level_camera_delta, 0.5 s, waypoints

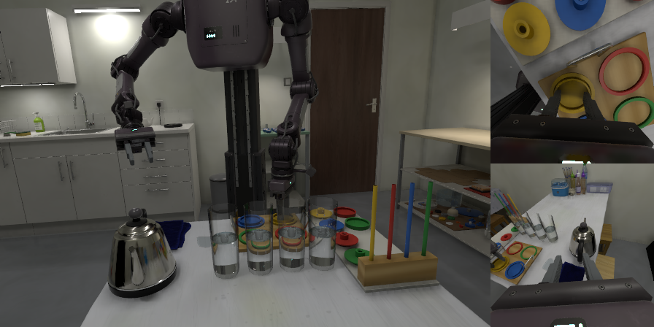R -303 156 811, 39 53 -75, -89 0 -46, 40. L 104 364 864, 0 100 0, -42 0 -91, 43. Base. Camera 395, -1 22 98, 100 4 0

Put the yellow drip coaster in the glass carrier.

R501500500500500500500 L500500500500500500490 B500500500
